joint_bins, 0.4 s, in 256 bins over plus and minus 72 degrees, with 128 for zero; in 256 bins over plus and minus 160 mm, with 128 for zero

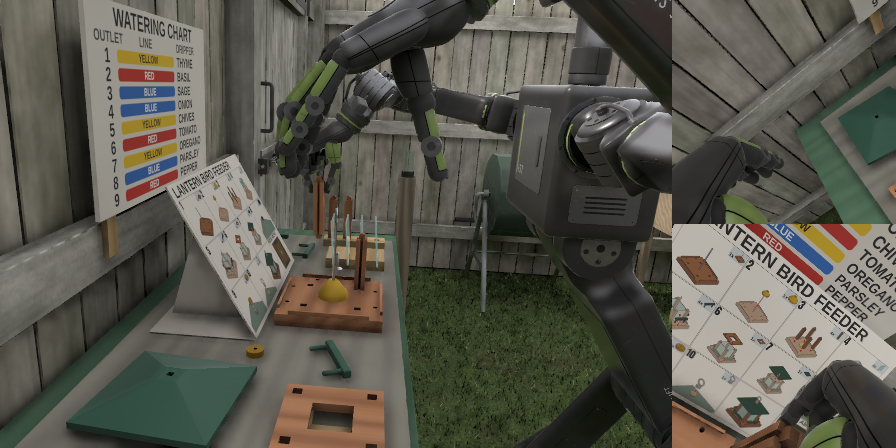R joints 100 33 -92 112 63 -85 83, 493 -81 1064, -2 0 -100, 100 -5 -2, 8, tips 16 30 124, 16 61 125, 7 45 62, -11 43 56, -22 42 51. L joints 51 90 -12 90 90 -92 0, 389 544 1209, 0 0 -100, -100 0 0, 96, tips 15 12 123, 21 -106 124, 4 -106 125, -13 -107 122, -28 -104 102. Torso joints 450. Base. Camera 382 971 1271, 7 -96 -26, -100 -8 4

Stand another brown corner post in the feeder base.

116 119 118 122 112 136 137 0 128 128 128 128 128 128 128 128 128 128 128 128 128 128 128 128 127 129 128 127 127 128 255 128 128 128 128 128 128 128 128 128 128 128 128 128 128 128 127 128 128 128
